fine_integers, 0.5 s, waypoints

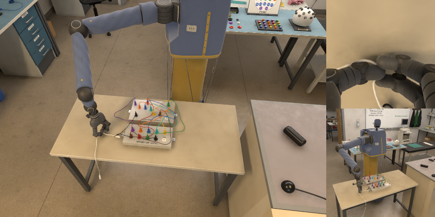R 674 -652 14, 6 10 -99, -87 50 -1, 0, tips 0 -4 155, 15 3 158, -15 2 158. Base. Camera 1490 -229 1249, -64 -1 -77, -1 100 0
67407,-65156,1372,-15254,26256,788,0,0,-444,15543,1517,300,15758,-1517,184,15758,0,0,0

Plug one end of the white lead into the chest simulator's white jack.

63663,-62111,1350,-8322,29043,555,0,0,1342,14227,1517,-1306,14670,-1517,-1311,14792,-3,1,-3
